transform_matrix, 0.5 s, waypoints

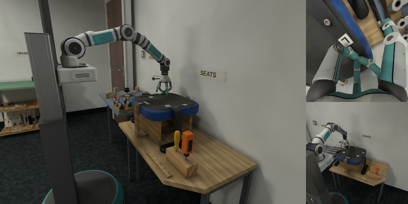R 747 73 262, 0 -4 -100, 100 0 0, 6, tips 0 -10 132, 89 -29 145, 7 10 132, -6 8 132, -90 -29 145. Base. Camera -3 -1123 608, 45 84 -30, 88 -47 1
matrix: 0.002 1.000 -0.001 0.747 0.999 -0.002 -0.038 0.073 -0.038 -0.001 -0.999 0.262; gripper: 0.006; thumb: 0.000 -0.010 0.132; index: 0.089 -0.029 0.145; middle: 0.007 0.010 0.132; ring: -0.006 0.008 0.132; little: -0.090 -0.029 0.145
base: 0.000 0.000 0.000

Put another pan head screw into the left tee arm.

matrix: 0.002 1.000 -0.001 0.745 0.999 -0.002 -0.038 0.075 -0.038 -0.001 -0.999 0.259; gripper: 0.000; thumb: 0.001 -0.005 0.128; index: 0.090 -0.029 0.145; middle: 0.004 0.004 0.127; ring: -0.005 0.007 0.131; little: -0.089 -0.029 0.145
